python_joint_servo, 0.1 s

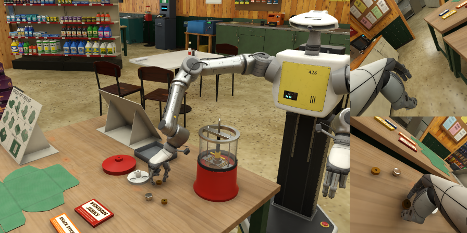R joints 82 53 -118 69 -118 33 -92, 728 -381 18, 0 -1 -100, 91 -41 0, 21, tips 14 24 134, 16 78 135, 7 46 78, -11 43 70. L joints 42 63 -47 130 37 -89 77, 600 272 204, 0 0 -100, -98 -17 0, 56, tips 13 -15 134, 26 -87 135, 7 -87 135, -11 -43 72. Torso joints 681. Base. Camera 1569 411 794, -72 -59 -37, -64 77 0
right.servo_j([1.433, 0.923, -2.059, 1.205, -2.065, 0.583, -1.609])
right.gripper.move(0.021)
right.move_thumb(0.014, 0.024, 0.134)
right.move_index(0.016, 0.078, 0.135)
right.move_middle(0.007, 0.046, 0.078)
right.move_ring(-0.011, 0.043, 0.070)
left.servo_j([0.732, 1.094, -0.819, 2.265, 0.652, -1.551, 1.343])
left.gripper.move(0.056)
left.move_thumb(0.013, -0.015, 0.134)
left.move_index(0.026, -0.087, 0.135)
left.move_middle(0.007, -0.087, 0.135)
left.move_ring(-0.011, -0.043, 0.072)
torso.move(0.681)
base.move(0.000, 0.000, 0.000)

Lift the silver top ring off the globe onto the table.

right.servo_j([1.481, 0.963, -2.060, 1.255, -2.035, 0.608, -1.640])
right.move_index(0.016, 0.077, 0.135)
right.move_middle(0.007, 0.047, 0.080)
right.move_ring(-0.011, 0.043, 0.071)
left.servo_j([0.732, 1.094, -0.819, 2.265, 0.651, -1.551, 1.343])
left.move_index(0.026, -0.086, 0.135)
left.move_ring(-0.011, -0.044, 0.071)
